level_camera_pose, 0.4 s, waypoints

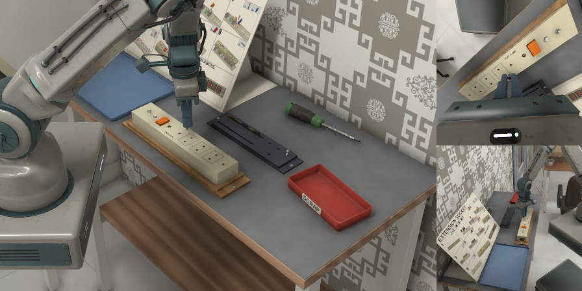R -81 863 1242, 1 100 -1, -14 1 99, 7. Base. Camera 951, -1 60 80, 100 1 0
R480716560501600499486501599007 B500500500

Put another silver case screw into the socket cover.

R475717561501600500463501593000
